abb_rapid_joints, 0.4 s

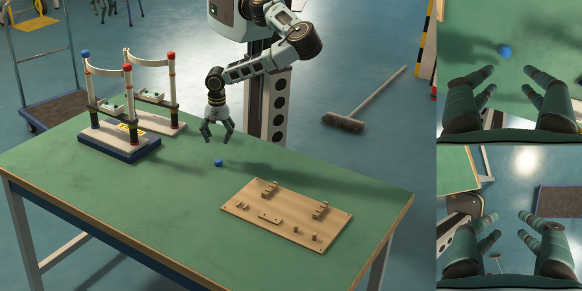R joints 115 84 -107 91 93 -97 80, 429 -499 1051, 0 0 -100, 29 -96 0, 29, tips 18 -23 131, 19 23 131, -19 23 131, -19 -22 131. L joints 73 89 -105 125 -110 64 3, 319 351 836, -1 -1 -100, 79 -61 -1, 46, tips 19 31 131, 19 -31 131, -19 -31 131, -19 30 131. Torso joints 728. Base. Camera 1074 1761 1787, -40 -75 -52, -88 47 0
T_ROB_R: MoveAbsJ [114.8,83.9,-107.3,90.8,92.7,-97.2,79.9], vmax, fine, tool0;
T_ROB_R: g_MoveTo 29.4;
T_ROB_R: Set_thumb [18.3,-23.1,131.3];
T_ROB_R: Set_index [18.6,22.5,130.8];
T_ROB_R: Set_middle [-18.6,22.7,131.0];
T_ROB_R: Set_ring [-18.6,-22.4,130.7];
T_ROB_L: MoveAbsJ [72.5,88.6,-105.2,124.9,-109.6,64.2,3.1], vmax, fine, tool0;
T_ROB_L: g_MoveTo 45.7;
T_ROB_L: Set_thumb [19.1,30.5,131.4];
T_ROB_L: Set_index [18.6,-31.4,131.1];
T_ROB_L: Set_middle [-18.6,-30.5,131.2];
T_ROB_L: Set_ring [-18.6,30.5,131.0];
Set_torso [727.9];
Set_base [0.0,0.0,0.0];

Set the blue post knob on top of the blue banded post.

T_ROB_R: g_MoveTo 29.6;
T_ROB_R: Set_index [18.6,22.6,130.8];
T_ROB_R: Set_middle [-18.6,23.0,131.0];
T_ROB_R: Set_ring [-18.6,-22.7,130.8];
T_ROB_L: MoveAbsJ [68.5,86.2,-107.5,119.5,-112.6,57.9,6.3], vmax, fine, tool0;
T_ROB_L: Set_thumb [19.0,31.3,131.0];
T_ROB_L: Set_index [18.6,-31.3,131.2];
T_ROB_L: Set_middle [-18.6,-30.8,131.2];
T_ROB_L: Set_ring [-18.6,30.0,131.2];
